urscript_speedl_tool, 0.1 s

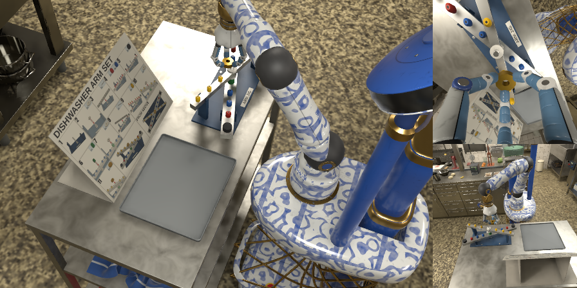R 67 1159 1103, 0 100 -1, 9 -1 -100, 27, tips 0 -21 146, 20 12 146, -18 10 146. Base. Camera 1360, 2 83 56, 100 -3 0

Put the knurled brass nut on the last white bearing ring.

speedl(in_tool([0.029, -0.043, -0.009, 0.05, 0.02, -0.02]), a=5)
rq_move(232)
set_thumb([0.000, 0.000, 0.000])
set_index([0.000, 0.000, 0.000])
set_middle([0.000, 0.000, 0.000])
set_base([0.000, 0.000, 0.00])
